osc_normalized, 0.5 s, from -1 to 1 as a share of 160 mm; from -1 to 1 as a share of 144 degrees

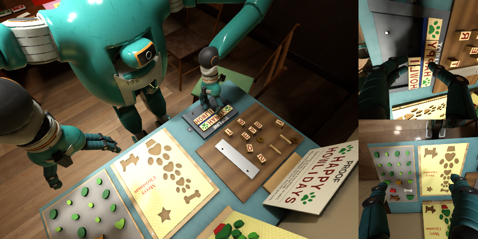R 371 -289 265, 0 0 -100, 0 100 0, 126, tips 0 -75 146, 12 74 147, -12 74 147. L 358 184 56, 26 -1 -97, 97 0 26, 41, tips 0 29 146, 12 -29 147, -12 -29 147. Base. Camera 617 -188 664, -43 32 -85, 63 78 -3

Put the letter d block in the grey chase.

[0.000, 0.000, 0.000, 0.000, 0.000, 0.000, -1.00, 0.000, 0.000, 0.000, 0.000, 0.000, 0.000, 0.000, 0.000, 0.000, 0.466, -0.004, 0.122, 0.009, 0.035, -0.098, 0.36, 0.000, 0.000, 0.000, 0.000, 0.000, 0.000, 0.000, 0.007, -0.001, 0.000, 0.000, 0.000]
